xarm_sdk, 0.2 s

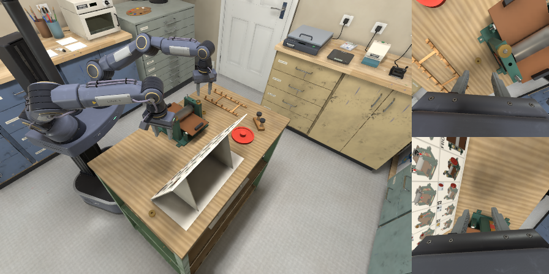R 606 -130 178, 0 7 -100, -100 -4 -1, 47. L 661 233 157, -1 0 -100, -85 -52 1, 48. Base. Camera 914 -609 777, -18 65 -74, 95 30 4
right.set_servo_cartesian([606.1, -130.4, 178.3, -179.6, 3.8, -87.8])
right.set_gripper_position(367)
left.set_servo_cartesian([660.9, 232.5, 157.0, 179.5, 0.2, -58.4])
left.set_gripper_position(374)
base.move(0.0, 0.0, 0.0)

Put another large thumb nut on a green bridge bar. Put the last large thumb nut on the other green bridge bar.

right.set_servo_cartesian([611.6, -183.7, 171.7, -179.6, 5.3, -89.8])
left.set_servo_cartesian([660.7, 241.8, 121.1, 179.7, 0.1, -42.4])
base.move(-0.1, -0.1, 0.0)
